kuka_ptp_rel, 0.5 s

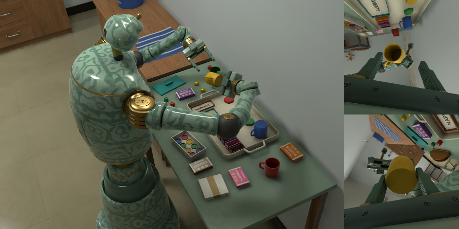R joints 92 42 -95 87 -35 65 22, 502 -50 1013, -21 94 -28, -60 -35 -72, 60. L joints 45 32 -23 102 124 -85 -46, 512 89 1019, 9 -94 -33, 92 -4 38, 76. Torso joints 286. Base. Camera -180 -1286 2110, 25 70 -67, 90 -42 -10

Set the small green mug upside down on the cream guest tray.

R: PTP_REL {A1 13.98, A2 -20.08, A3 -17.85, A4 -17.97, A5 -30.78, A6 12.42, A7 -8.42}
R: GRIP(52.0)
L: PTP_REL {A1 24.65, A2 0.13, A3 -24.98, A4 -19.92, A5 -11.49, A6 -21.23, A7 28.59}
L: GRIP(84.1)
